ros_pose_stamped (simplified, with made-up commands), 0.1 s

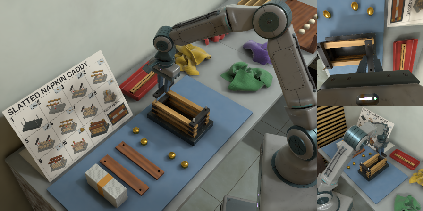R 570 -188 154, 1 1 -100, 90 -43 1, 19. Base. Camera 350 760 1091, 17 -66 -73, -97 -24 0
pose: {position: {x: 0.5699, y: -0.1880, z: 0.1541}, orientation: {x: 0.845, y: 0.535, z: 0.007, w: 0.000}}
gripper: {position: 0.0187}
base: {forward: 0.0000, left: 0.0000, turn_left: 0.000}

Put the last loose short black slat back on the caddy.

pose: {position: {x: 0.5727, y: -0.1888, z: 0.1515}, orientation: {x: 0.845, y: 0.535, z: 0.008, w: 0.001}}
gripper: {position: 0.0000}
